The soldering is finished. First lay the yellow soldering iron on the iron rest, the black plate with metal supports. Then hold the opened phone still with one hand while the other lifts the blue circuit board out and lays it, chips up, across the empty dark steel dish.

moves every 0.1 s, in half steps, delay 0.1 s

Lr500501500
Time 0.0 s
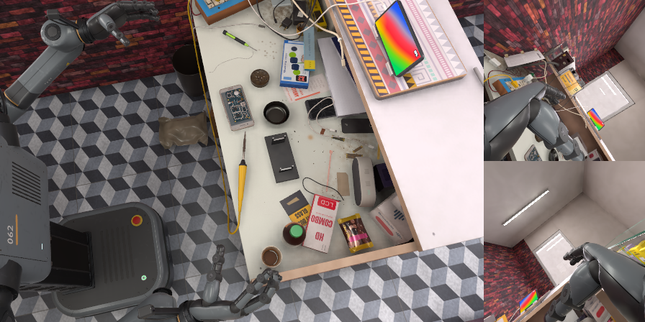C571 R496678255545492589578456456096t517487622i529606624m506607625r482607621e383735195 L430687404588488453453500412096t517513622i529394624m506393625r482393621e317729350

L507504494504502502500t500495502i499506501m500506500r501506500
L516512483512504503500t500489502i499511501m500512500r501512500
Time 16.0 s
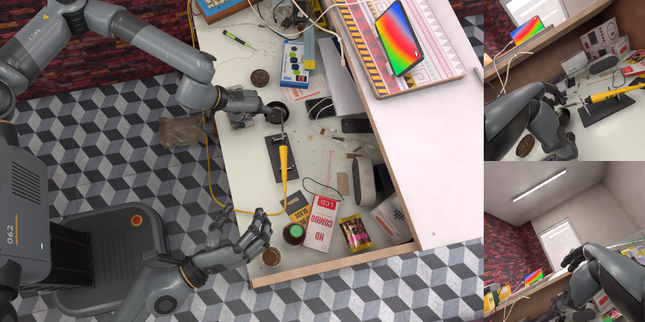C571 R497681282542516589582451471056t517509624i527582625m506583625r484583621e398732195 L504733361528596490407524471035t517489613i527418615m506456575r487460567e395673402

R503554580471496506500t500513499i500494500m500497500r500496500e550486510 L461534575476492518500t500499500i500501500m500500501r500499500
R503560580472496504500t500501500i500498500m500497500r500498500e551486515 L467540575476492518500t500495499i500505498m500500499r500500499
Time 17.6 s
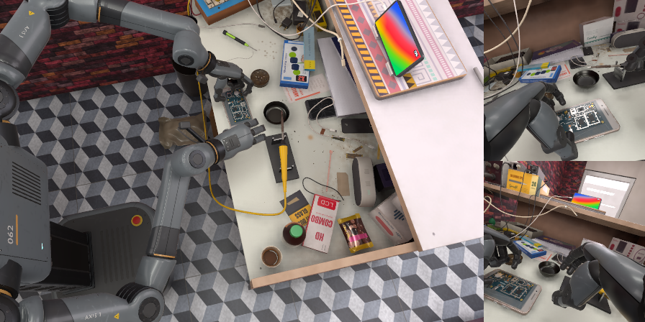C571 R499736352523586546590463523044t517517624i526577625m506577625r485577621e437719236 L490747387511593464409495459034t517488611i527419613m506456575r487460567e380673407

R502538567483498503500
R501528551488498501500
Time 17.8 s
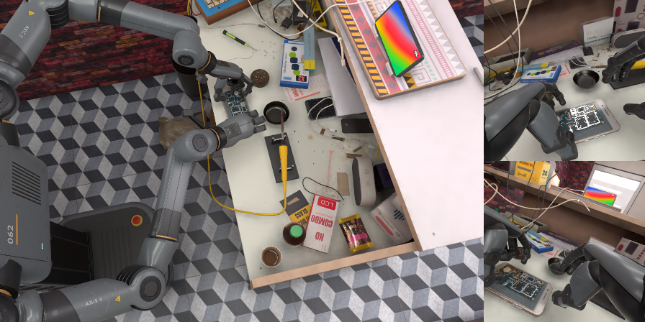C571 R499741360522589540590466526044t517517624i526577625m506577625r485577621e438715246 L490747387511593464409495459034t517488611i527419613m506456575r487460567e380673407

R499514526
R500502509500500500500
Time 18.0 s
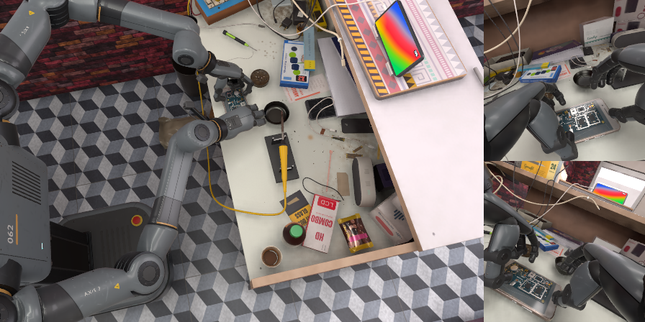C571 R499744365521591536590468528044t517517624i526577625m506577625r485577621e437713254 L490747387511593464409495459034t517488611i527419613m506456575r487460567e380673407

hold
hold
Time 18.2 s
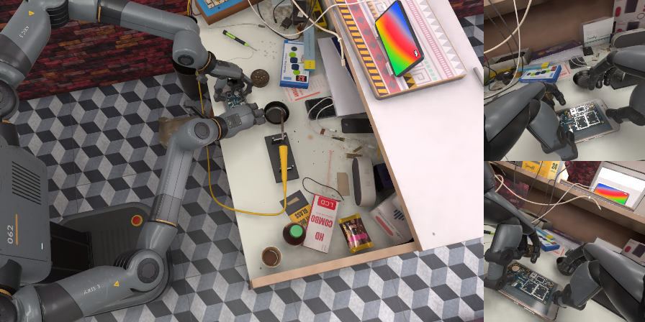C571 R499744365521591536590468528044t517517624i526577625m506577625r485577621e437712255 L490747387511593464409495459034t517488611i527419613m506456575r487460567e380673407

R500502500
R501510498
